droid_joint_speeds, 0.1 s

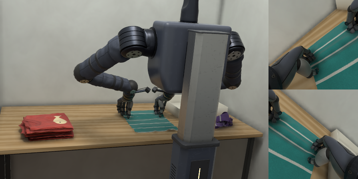R joints 43 36 -77 97 16 -61 72, 530 -125 16, 1 4 -100, 100 3 1, 32, tips 15 23 125, 21 69 125, 4 70 125, -13 69 122, -28 72 109. L joints 54 29 -92 94 18 -63 84, 531 69 15, 1 -4 -100, -100 4 -1, 33, tips 15 -22 124, 21 -70 125, 4 -71 125, -13 -69 122, -28 -73 109. Torso joints 760. Base. Camera -1134 630 610, 91 -32 -24, -32 -95 7

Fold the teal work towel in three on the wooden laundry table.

[0.02, -0.02, 0.01, -0.04, 0.02, 0.02, -0.02, 0.76, 0.001, 0.020, 0.001, 0.000, -0.015, 0.000, 0.000, -0.015, 0.000, 0.000, -0.025, 0.000, 0.000, -0.021, 0.000, 0.00, -0.01, 0.01, -0.02, 0.01, 0.01, -0.01, 0.72, 0.000, -0.011, 0.000, 0.000, 0.019, 0.000, 0.000, 0.013, 0.000, 0.000, 0.019, 0.000, 0.000, 0.021, 0.000, 0.000, 0.000, 0.000, 0.00]
